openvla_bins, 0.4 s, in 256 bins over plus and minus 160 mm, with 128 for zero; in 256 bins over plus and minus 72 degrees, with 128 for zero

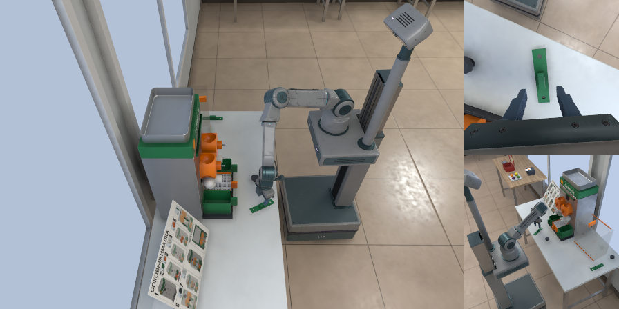R 160 228 1738, -3 63 77, 45 70 -55, 50. Base. Camera 1547, -1 -65 -76

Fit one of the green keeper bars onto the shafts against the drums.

132 134 132 126 131 127 116 128 128 128
